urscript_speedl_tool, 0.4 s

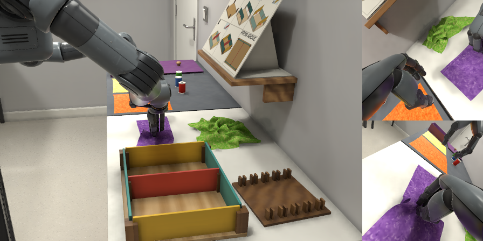R -99 580 1281, -1 100 2, -10 -2 99, 0, tips 17 35 122, 24 51 124, 6 52 124, -13 48 121. L -127 482 1495, 0 100 -1, -100 0 3, 50, tips 17 -13 123, 27 -80 125, 6 -80 124, -16 -80 121. Base. Camera 1416, 0 38 92, 100 0 0

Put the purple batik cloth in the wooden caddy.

speedl(in_tool([-0.001, 0.000, -0.049, 0.00, 0.00, 0.00]), a=5) # right
rq_move(255) # right
set_thumb([0.000, 0.000, 0.000]) # right
set_index([0.000, 0.000, 0.000]) # right
set_middle([0.000, 0.000, 0.000]) # right
set_ring([0.000, 0.000, 0.000]) # right
speedl(in_tool([0.000, 0.000, 0.000, 0.00, 0.00, 0.00]), a=5) # left
rq_move(121) # left
set_thumb([0.000, 0.000, 0.000]) # left
set_index([0.000, 0.000, 0.000]) # left
set_middle([0.000, 0.000, 0.000]) # left
set_ring([0.000, 0.000, 0.000]) # left
set_base([0.000, 0.000, 0.000])
